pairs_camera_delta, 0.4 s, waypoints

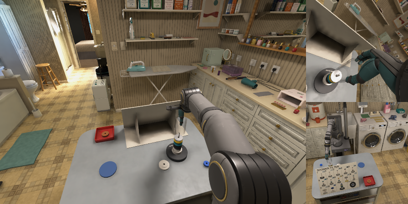R 140 87 683, 0 86 51, 14 -51 85, 52, tips 13 8 105, 18 72 106, 3 72 105. Base. Camera 1538, 0 -86 -51

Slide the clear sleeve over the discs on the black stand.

position x=-1 y=+28 z=+16 grip=-15 thumb thumb_x=+2 thumb_y=+14 thumb_z=-2 index index_x=+0 index_y=-9 index_z=+0 middle middle_x=+0 middle_y=-5 middle_z=-1 | base forward=+0 left=+0 turn_left=+0.0
